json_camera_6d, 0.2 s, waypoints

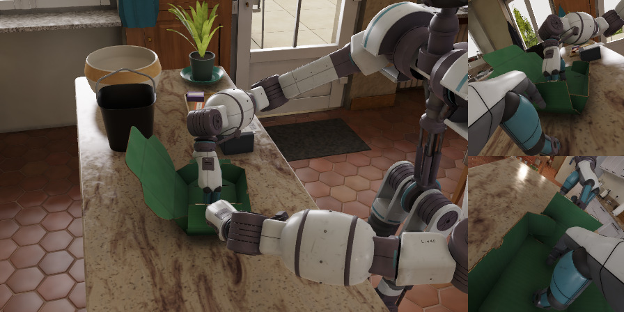R -66 151 1440, -3 84 54, 5 54 -84, 38, tips 23 17 154, 21 98 155, 9 55 93. L -21 204 1255, 1 58 81, 60 65 -47, 45, tips 21 -12 153, 21 -100 154, 9 -54 93. Base. Camera 938, 3 -84 -55
{"right": {"position": [-0.066, 0.151, 1.440], "rotation": [0.998, 0.000, 0.059, 0.049, 0.544, -0.838], "gripper": 0.038, "thumb": [0.023, 0.017, 0.154], "index": [0.021, 0.098, 0.155], "middle": [0.009, 0.055, 0.093]}, "left": {"position": [-0.021, 0.204, 1.255], "rotation": [0.802, -0.491, 0.340, 0.597, 0.650, -0.469], "gripper": 0.045, "thumb": [0.021, -0.012, 0.153], "index": [0.021, -0.100, 0.154], "middle": [0.009, -0.054, 0.093]}, "base": [0.000, 0.000, 0.000]}

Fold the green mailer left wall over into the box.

{"right": {"position": [-0.068, 0.168, 1.454], "rotation": [0.998, -0.004, 0.060, 0.052, 0.550, -0.834], "gripper": 0.023, "thumb": [0.022, 0.024, 0.153], "index": [0.021, 0.094, 0.155], "middle": [0.009, 0.054, 0.093]}, "left": {"position": [-0.021, 0.215, 1.255], "rotation": [0.775, -0.526, 0.351, 0.632, 0.622, -0.463], "gripper": 0.046, "thumb": [0.021, -0.011, 0.153], "index": [0.021, -0.103, 0.154], "middle": [0.009, -0.054, 0.093]}, "base": [0.000, 0.000, 0.000]}
